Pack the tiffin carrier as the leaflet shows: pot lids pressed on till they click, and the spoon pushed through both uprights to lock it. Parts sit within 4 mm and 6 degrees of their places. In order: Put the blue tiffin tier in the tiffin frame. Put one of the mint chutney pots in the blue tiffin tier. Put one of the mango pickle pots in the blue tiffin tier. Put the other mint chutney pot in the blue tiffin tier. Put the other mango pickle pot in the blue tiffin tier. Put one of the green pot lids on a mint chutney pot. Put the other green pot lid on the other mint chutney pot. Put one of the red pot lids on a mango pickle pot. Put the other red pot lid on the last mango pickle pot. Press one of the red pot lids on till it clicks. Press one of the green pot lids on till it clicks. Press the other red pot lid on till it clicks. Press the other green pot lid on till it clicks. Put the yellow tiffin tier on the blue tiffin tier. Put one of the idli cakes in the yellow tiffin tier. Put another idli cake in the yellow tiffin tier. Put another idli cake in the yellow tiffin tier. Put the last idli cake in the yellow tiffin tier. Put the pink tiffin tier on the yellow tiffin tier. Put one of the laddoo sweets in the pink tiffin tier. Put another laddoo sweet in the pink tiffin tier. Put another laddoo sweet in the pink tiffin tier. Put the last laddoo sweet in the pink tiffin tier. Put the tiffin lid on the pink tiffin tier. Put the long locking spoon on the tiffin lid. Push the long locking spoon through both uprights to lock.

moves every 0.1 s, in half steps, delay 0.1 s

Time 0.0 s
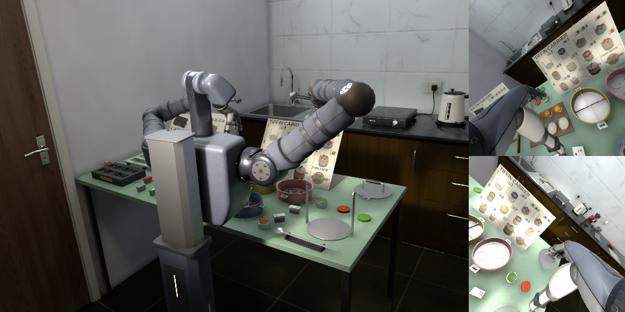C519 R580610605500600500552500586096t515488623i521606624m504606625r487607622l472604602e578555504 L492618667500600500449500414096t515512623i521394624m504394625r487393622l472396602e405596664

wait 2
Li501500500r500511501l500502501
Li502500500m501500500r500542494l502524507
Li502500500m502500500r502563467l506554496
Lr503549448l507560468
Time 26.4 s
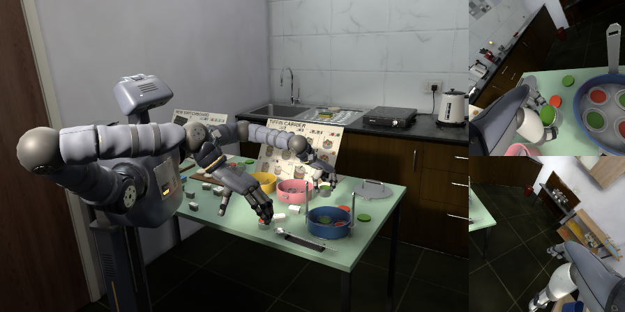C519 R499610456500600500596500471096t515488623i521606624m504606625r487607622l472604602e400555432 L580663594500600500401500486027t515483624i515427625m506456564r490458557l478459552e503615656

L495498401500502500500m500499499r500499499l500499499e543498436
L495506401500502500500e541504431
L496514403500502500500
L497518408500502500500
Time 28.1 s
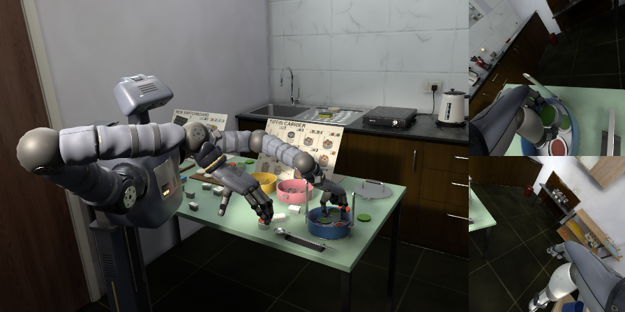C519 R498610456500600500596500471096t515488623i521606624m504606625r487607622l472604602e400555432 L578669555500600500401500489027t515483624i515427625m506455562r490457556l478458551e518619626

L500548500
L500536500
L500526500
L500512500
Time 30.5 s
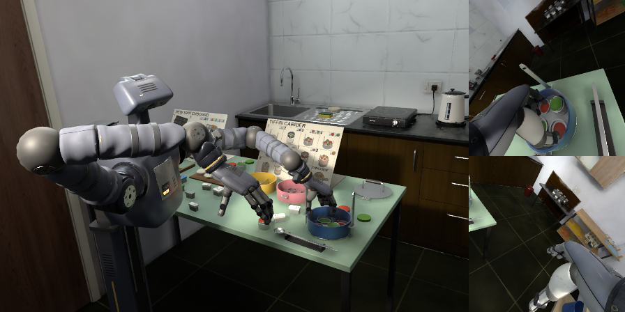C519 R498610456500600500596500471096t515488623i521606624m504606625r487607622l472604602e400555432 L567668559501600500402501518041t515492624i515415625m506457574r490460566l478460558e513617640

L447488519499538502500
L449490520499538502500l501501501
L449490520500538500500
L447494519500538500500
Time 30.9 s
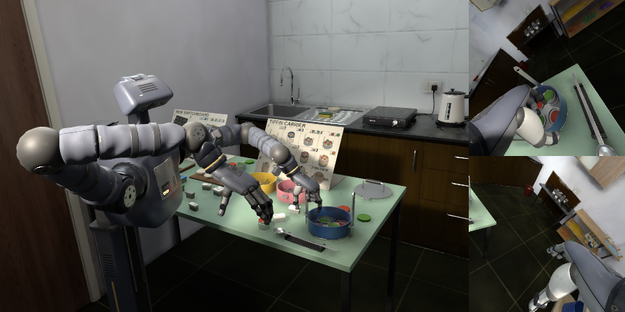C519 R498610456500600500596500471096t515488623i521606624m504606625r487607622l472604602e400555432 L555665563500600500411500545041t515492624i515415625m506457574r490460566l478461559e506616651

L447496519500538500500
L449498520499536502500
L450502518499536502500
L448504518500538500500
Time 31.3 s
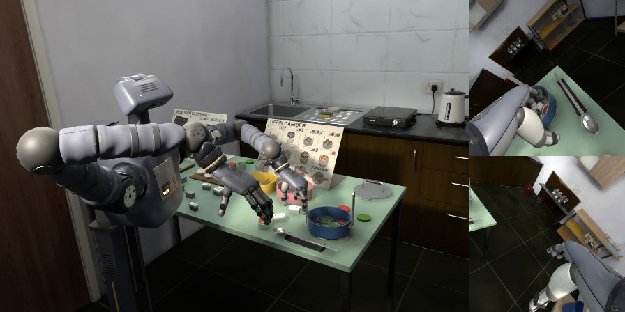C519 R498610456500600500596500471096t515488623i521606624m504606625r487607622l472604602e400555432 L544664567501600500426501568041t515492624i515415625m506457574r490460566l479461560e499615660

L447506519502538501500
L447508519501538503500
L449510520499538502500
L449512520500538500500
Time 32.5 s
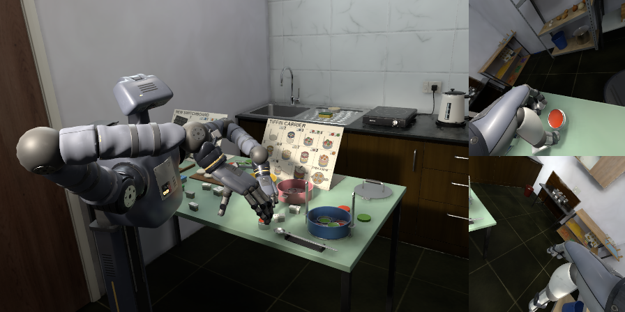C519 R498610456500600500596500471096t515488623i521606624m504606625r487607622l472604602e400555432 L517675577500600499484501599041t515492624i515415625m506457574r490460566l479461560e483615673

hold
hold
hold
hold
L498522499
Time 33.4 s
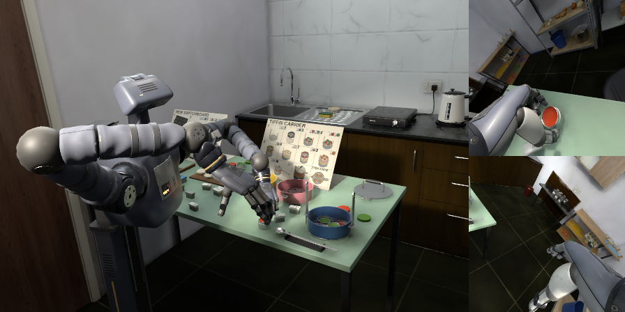C519 R498610456500600500596500471096t515488623i521606624m504606625r487607622l472604602e400555432 L517683577500600500485500599035t515488624i515420625m506457574r490460566l479461560e484616672

Lt500496500i500505500
L500500500t500497500i500505500
Lt500496500i500505500
Li501504500
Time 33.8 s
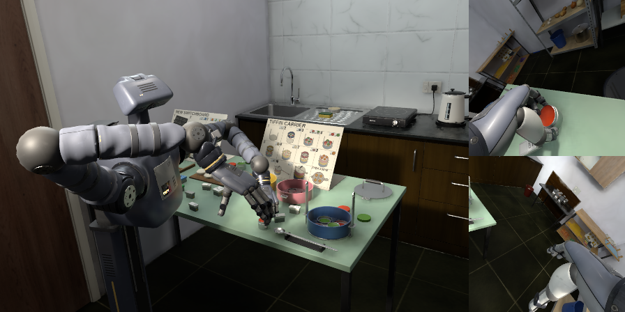C519 R498610456500600500596500471096t515488623i521606624m504606625r487607622l472604602e400555432 L517684577500600499485501599029t515484624i515424625m506457574r490460566l479461560e485617672

Lt501488498i502511498m500500498r500500498l500499498
Lt502481497i503519496m500500497r500500497l501500497
Lt502479496i502520495m500500497r500500497l501500497
Lt502478496i502522495m500500497r500500497l501500497
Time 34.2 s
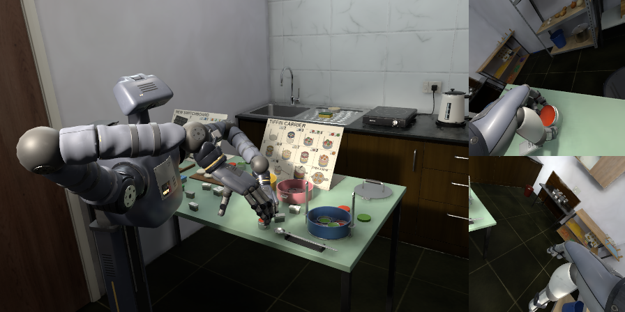C519 R498610456500600500596500471096t515488623i521606624m504606625r487607622l472604602e400555432 L517684577500600499485501599027t515483624i516426625m506457572r490460564l479461557e485617672

Lm500500497r500500497
L500496500m500500497r500500497l500500498
L500476500t502478495m500500497r500500497l500500498
L500448500
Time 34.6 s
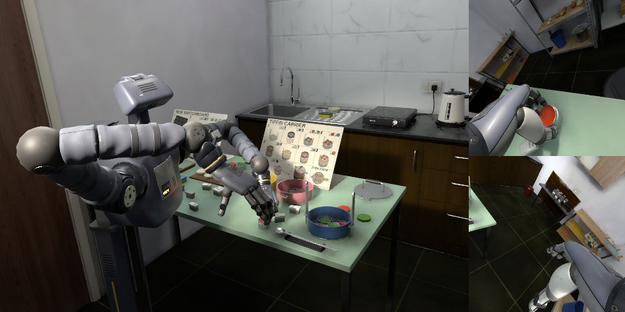C519 R498610456500600500596500471096t515488623i521606624m504606625r487607622l472604602e400555432 L517684577500600500485500599026t515483624i515426625m506457568r490460560l479461554e485617672

L500422500m500500497r500499498l500499498
L503404499
L508396497502500501500
L517396497m500499498r500499498l500499499
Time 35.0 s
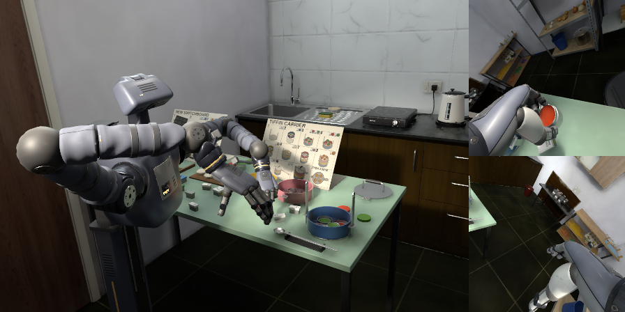C519 R498610456500600500596500471096t515488623i521606624m504606625r487607622l472604602e400555432 L518666577500600500485501599026t515482624i515426625m506457565r490459558l479460552e483613673

L536402495e524478487
Re499496502 L552410493e535476477
L569422490m500499499r499498499l500499499
L578434488500502500500
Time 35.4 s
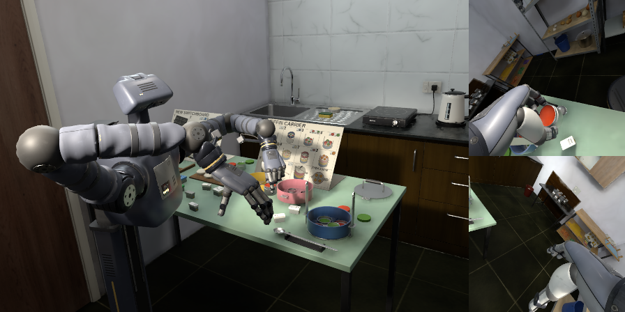C519 R498610456500600500596500471096t515488623i521606624m504606625r487607622l472604602e400554432 L526646576500600500485500599027t515482624i515426625m506456563r490459556l478459551e488609670

L590448487
L596462487500502500500
L600478485e552490445
L602494485e549490443
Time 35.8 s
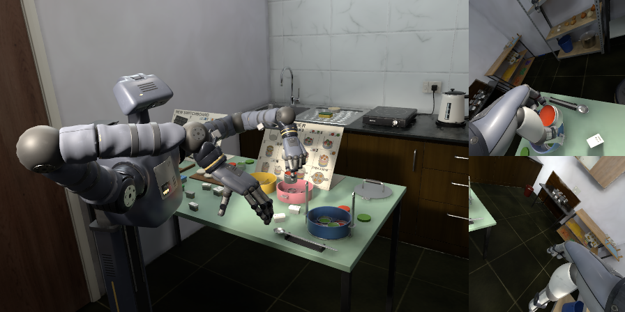C519 R498610456500600500596500471096t515488623i521606624m504606625r487607622l472604602e400554433 L546635573500600500486500599027t515482624i515426625m506455562r490457556l478458551e499607661

L602514485501502498500
L599532486
L594548487
L589558489
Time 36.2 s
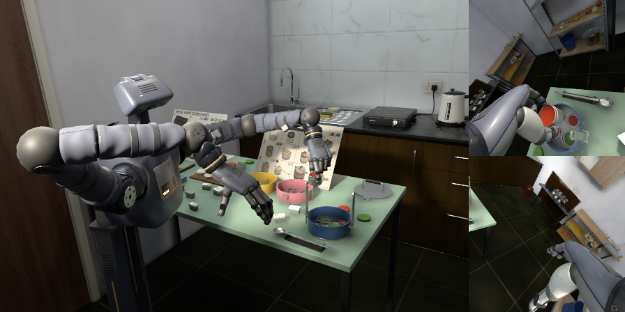C519 R498610456500600500596500471096t515488623i521606624m504606625r487607622l472604602e400555433 L567639570499600500488500599027t515482624i515426625m506455562r490457556l478458551e509607647

L584566490501502498500
L577572492
L559580492e523526440
L540584494e514528456
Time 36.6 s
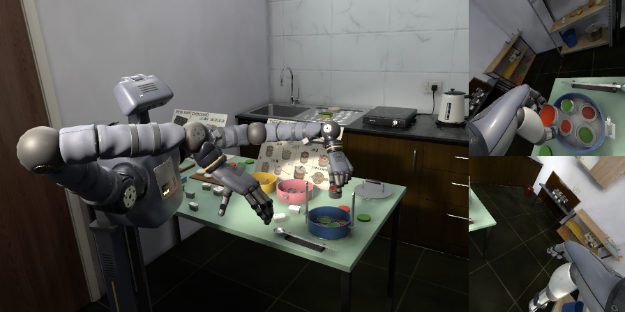C519 R499610456500600500596500471096t515488623i521606624m504606625r487607622l472604602e400555433 L584654567499600500489500599027t515482624i515426625m506455562r490457556l478458551e517612632

L522570499e505526476
L508550502
L500526500
L500508500
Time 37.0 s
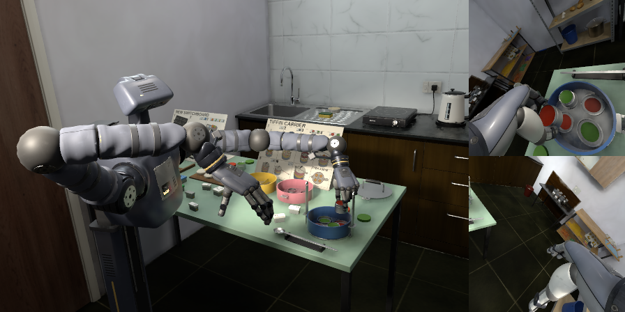C519 R499610456500600500596500471096t515488623i521606624m504606625r487607622l472604602e400555433 L588667567500600500489500599027t515482624i515426625m506455562r490457556l478458551e519617626

L500500500
hold
hold
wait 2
L497526501
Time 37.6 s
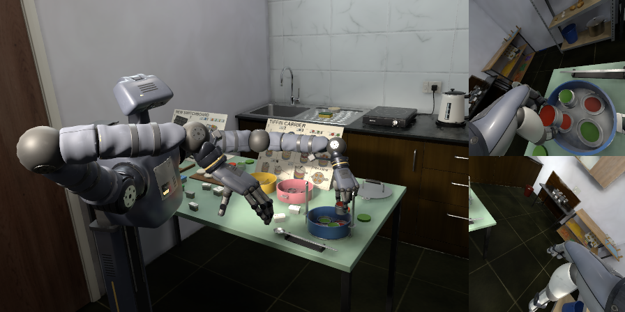C519 R498610456500600500596500471096t515488623i521606624m504606625r487607622l472604602e400555433 L589667567500600500488500599027t515482624i515426625m506455562r490457556l478458551e519618626

L497550501
L497558501
L500548500
L500536500
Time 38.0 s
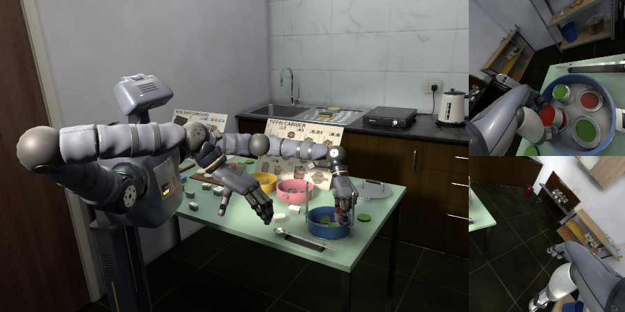C519 R499610456500600500596500471096t515488623i521606624m504606625r487607622l472604602e400555433 L588677567500600500488500599027t515482624i515426625m506455562r490457556l478458551e518622625

L498524499
L498512499
hold
hold
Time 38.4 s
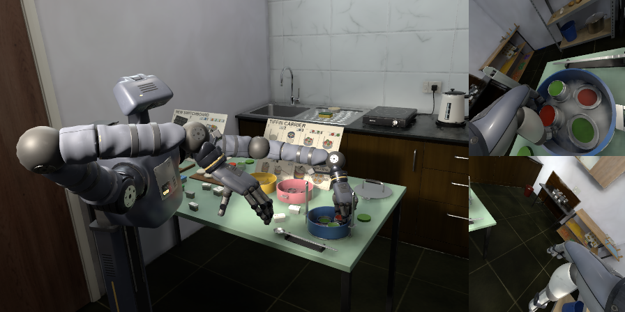C519 R498610456500600500596500471096t515488623i521606624m504606625r487607622l472604602e400555433 L588682567500600500488500599027t515482624i515426625m506455562r490457556l478458551e518625624

Lt502483497i502517496
Lt501494499i501506499
Lt500501500i500499500
Lt500502500i500498500
Lt500503500i500497500
Lt500503500i500497500
Lt500502500m500500501
Lt499500500m500501505r500501502l500501501
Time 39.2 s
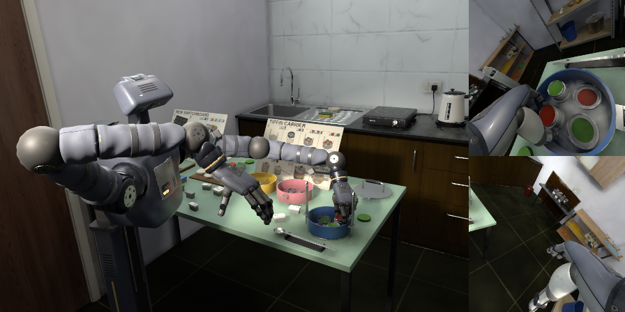C519 R498610456500600500596500471096t515488623i521606624m504606625r487607622l472604602e400555433 L588682567500600500488500599033t515486624i515422625m506455562r490457556l478458551e518625624

L500496500t500499500m500501506r500502506l501502505
L500474500m500500506r500501505l501503505
L497448505t500504500i500495500m500500506r500503504l501502505
L486440531501490498500t500506500i500494500m500501505r500502504l500501504e486466559
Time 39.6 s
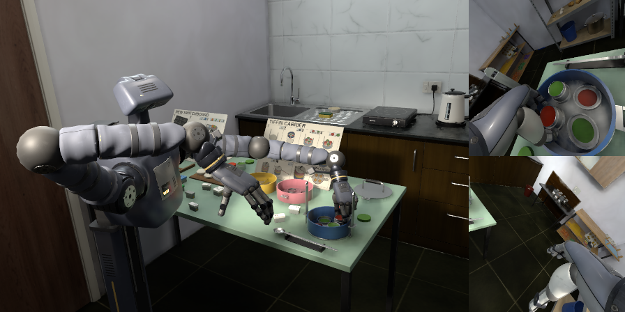C519 R499610456500600500596500471096t515488623i521606624m504606625r487607622l472604602e400555433 L588678567500600500489500599033t515486624i515421625m506456569r490459561l479461555e518623626

L470446561503478499500t500505500i500495500m500501504l500499503
L454460585504470500500l500500502
L450470594505466498500r500499501
L449476595505466498500r500499501
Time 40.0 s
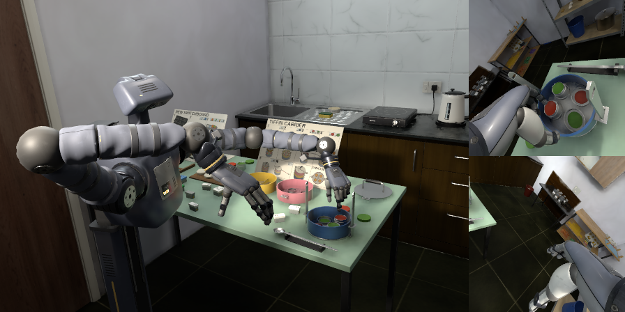C519 R498610456500600500596500471096t515488623i521606624m504606625r487607622l472604602e400555433 L582668578501600503475498597041t515491624i515415625m506457574r490461564l478461559e512618642

L448476593507466499500r500499501
L448476593507466499500
L449476595507466499500
L448476597507466499500
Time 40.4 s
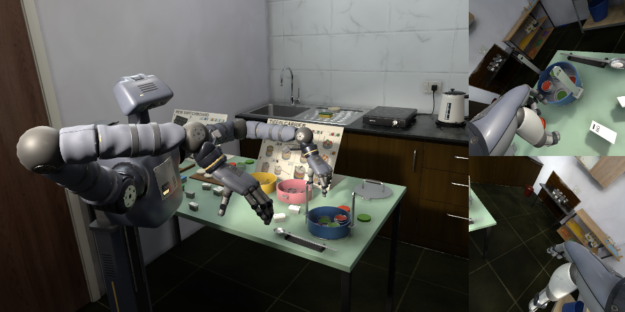C519 R498610456500600500596500471096t515488623i521606624m504606625r487607622l472604602e400555433 L571663599502600508451494587041t515492624i515415625m506457574r490460566l478461559e496613663

L449478595507466499500
L449480595505464498500
L449482595505464498500
L449486595507466499500
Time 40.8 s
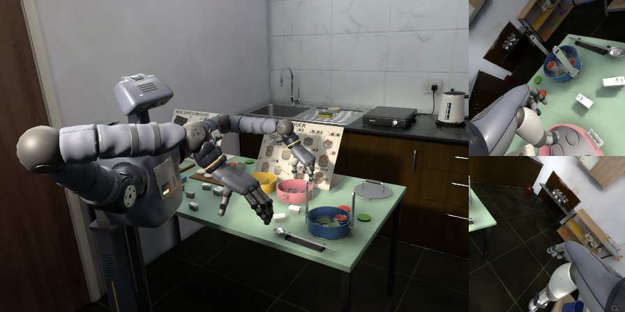C519 R498610456500600500596500471096t515488623i521606624m504606625r487607622l472604602e400555433 L560658620501599513430492571041t515492624i515415625m506457574r490460566l478461559e478610676

L449490595507466499500
L450494598508464497500
L450496598508464497500e417494521
L448500597507466499500e420500516
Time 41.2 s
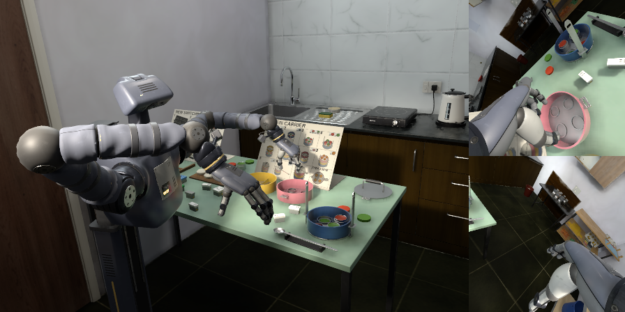C519 R498610456500600500596500471096t515488623i521606624m504606625r487607622l472604602e400555433 L549656641499598517414490549041t515492624i515415625m506457574r490460566l478461559e459607683

L448502597507466499500
L450506598507464499500
L450510598507464499500
L451514596508464497500
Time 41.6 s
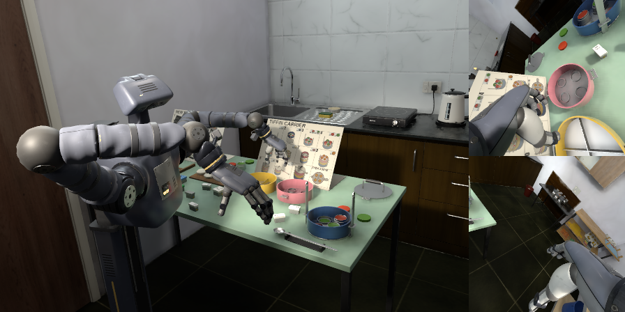C519 R498610456500600500596500471096t515488623i521606624m504606625r487607622l472604602e400555433 L538656662495598522404490524041t515492624i515415625m506457574r490460566l478461559e442606685

L449516595508466497500
L449520595507466499500e445496494
L451522596507466499500e452498493
L453526597506466496500e455498492
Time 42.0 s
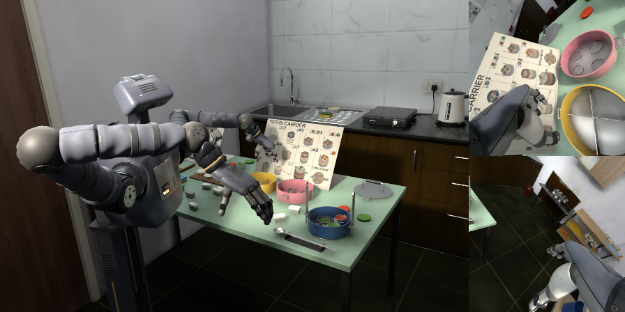C519 R498610456500600500596500471096t515488623i521606624m504606625r487607622l472604602e400555433 L525661686490596525401491495041t515492624i515415625m506457574r490460566l478461559e426604684

L451528596508466497500e460498492
L452526594508464497500e472500494
L452528594507464499500e474504494
L452528594507466499500
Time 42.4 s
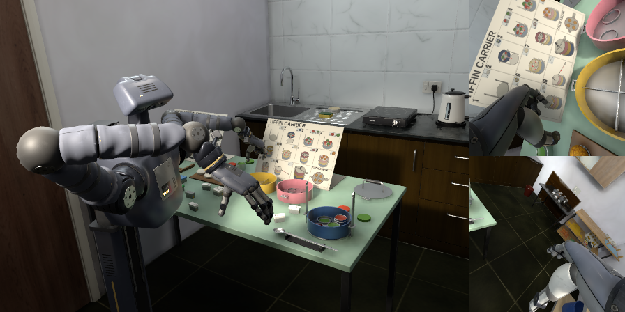C519 R498610456500600500596500471096t515488623i521606624m504606625r487607622l472604602e400555433 L516666704486595526404494472041t515492624i515415625m506457574r490460566l478461559e420604683

L452528594508466497500
L451526592508468497500
L455524587505470498500
L466520568505476498500
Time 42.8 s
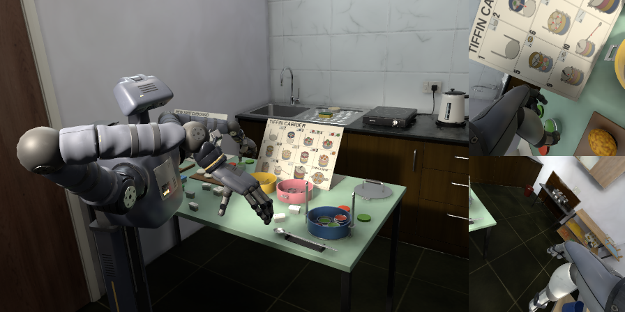C519 R498610456500600500596500471096t515488623i521606624m504606625r487607622l472604602e400555433 L505672725481594527414497449041t515492624i515415625m506457574r490460566l478461559e417605682

L477514544505482498500e504510502
L487506523e502508501
Le502504501
L499498502500500500500
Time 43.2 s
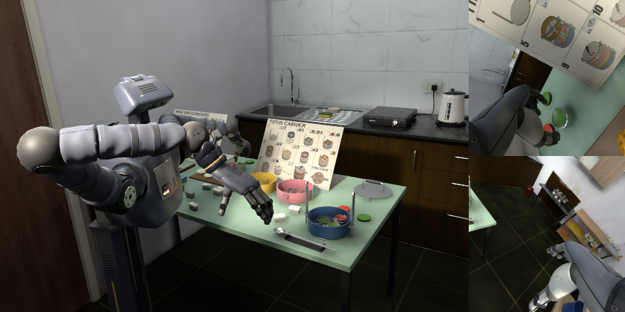C519 R498610456500600500596500471096t515488623i521606624m504606625r487607622l472604602e400555433 L500675735479594526422500437041t515492624i515415625m506457574r490460566l478461559e418606682

L500500500
hold
hold
hold
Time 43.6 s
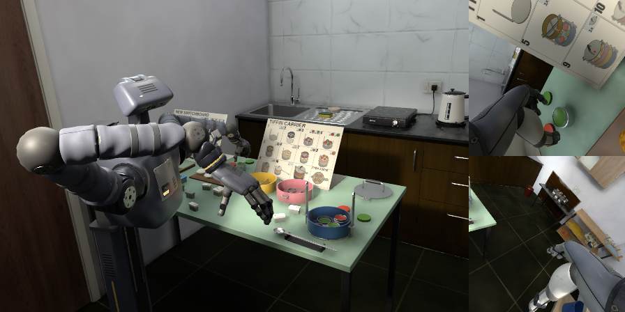C519 R498610456500600500596500471096t515488623i521606624m504606625r487607622l472604602e400555433 L499675736479594526422500437041t515492624i515415625m506457574r490460566l478461559e418606682

L501520498
L499540497t500496500i500504500
L500546500t500495500i500505500
L500538500t500495500i500505500
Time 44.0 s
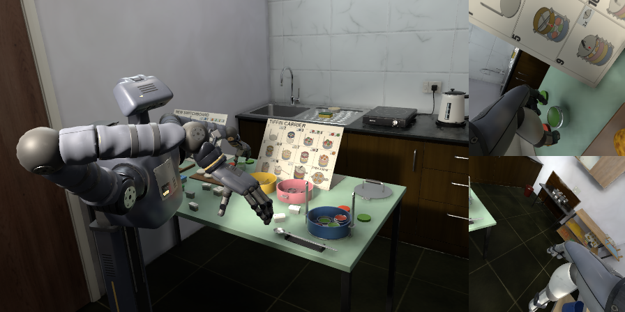C519 R498610456500600500596500471096t515488623i521606624m504606625r487607622l472604602e400555433 L499680735478594526422500437038t515490624i515417625m506457574r490460566l478461559e419607683

L501522498t500496500i500505500
Lt500496500i500505500
Li500505500
Lt500496500i500505500
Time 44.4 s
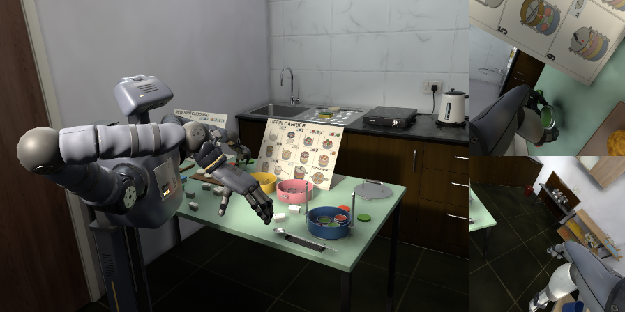C519 R498610456500600500596500471096t515488623i521606624m504606625r487607622l472604602e400555433 L500684735479594526422500437030t515485624i515424625m506457574r490460566l478461559e420608683

Lt500501500i500501500
Lt501493499i501507499m500500499
Lt501484498i501515497m500500497r500500497l501499498
Lt501478496i502521495
Lm500500497r500500497l501499497
Lt501477495i503523494m500500497r500500497
